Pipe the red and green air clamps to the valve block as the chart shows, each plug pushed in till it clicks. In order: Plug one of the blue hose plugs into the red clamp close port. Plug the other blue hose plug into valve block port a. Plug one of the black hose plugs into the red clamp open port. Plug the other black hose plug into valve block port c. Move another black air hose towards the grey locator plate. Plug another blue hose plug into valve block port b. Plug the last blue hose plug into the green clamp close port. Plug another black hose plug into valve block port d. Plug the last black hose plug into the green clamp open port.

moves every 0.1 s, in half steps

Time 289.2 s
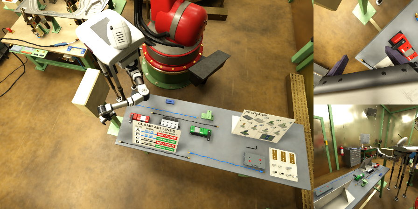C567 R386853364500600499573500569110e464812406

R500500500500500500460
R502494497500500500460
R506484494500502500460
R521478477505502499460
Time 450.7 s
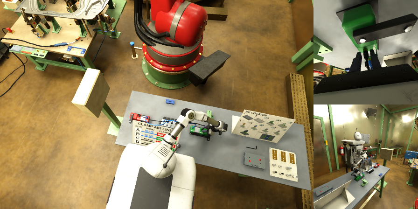C567 R598887350448584515474500404026e550796354

R512482496
R524462487
R537440473
R546426458500500500540
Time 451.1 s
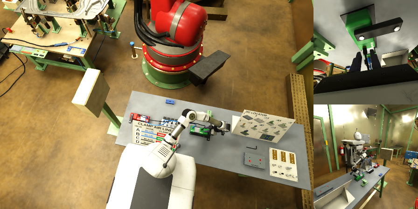C567 R603880347448584514474500404026e552793351

R550422444500500500540
R547424433500500500540
R546428423499500502540
R542432418500500500540e538474448
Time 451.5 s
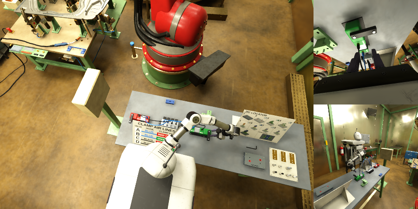C567 R613864334448584514474500404043e559788343

R538440416500500500540
R533446422500500500540
R528458430500500500538
R520470447
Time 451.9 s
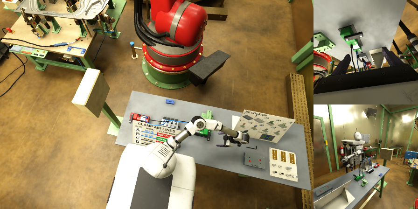C567 R619853319448584514474500404093e566784333

R512480465
R506488482
R502496492
hold
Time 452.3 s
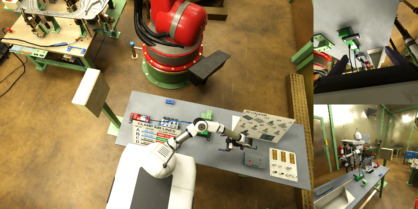C567 R621849312448584515474500404110e567783330

hold
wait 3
R500502500
hold
hold
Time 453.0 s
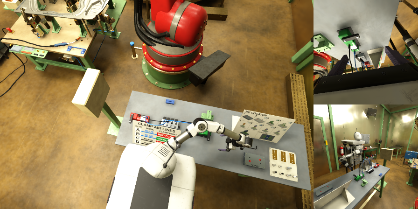C567 R621850312448584514474500404110e567784330

hold
hold
hold
hold
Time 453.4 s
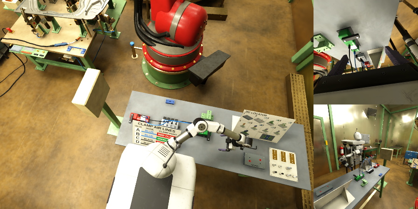C567 R621850312448584514474500404110e567784330

hold
hold
hold
hold
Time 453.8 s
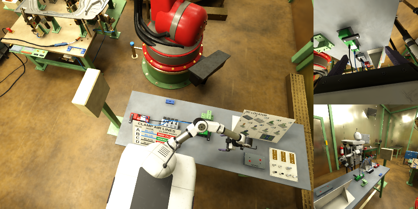C567 R621850312448584514474500404110e567784330

done
